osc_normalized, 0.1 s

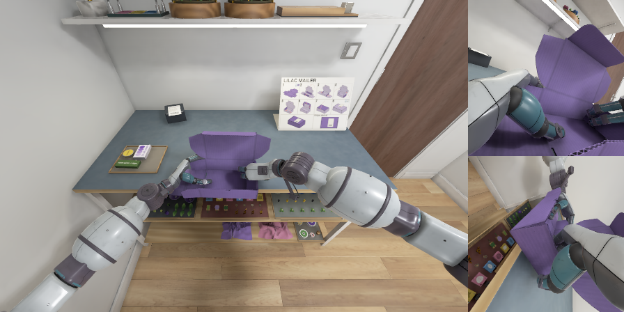R 681 -90 853, 64 1 -77, 2 100 3, 45, tips 22 28 153, 30 95 154, 6 92 154. L 699 126 848, 23 -90 -38, -91 -6 -42, 89, tips 35 -7 155, 30 -118 154, 6 -116 155. Base. Head 0 45. Camera 195 1 1448, 71 0 -71, 0 -100 0

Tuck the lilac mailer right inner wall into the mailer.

[0.006, -0.008, -0.011, -0.008, -0.024, 0.001, 0.35, 0.000, 0.007, -0.003, 0.000, -0.008, -0.003, 0.000, 0.000, 0.000, 0.000, 0.000, 0.000, 0.000, 0.000, 0.000, -0.64, 0.000, 0.000, 0.000, 0.000, 0.000, 0.000, 0.000, 0.000, 0.000, 0.000, 0.000, 0.000, 0.000, 0.000]
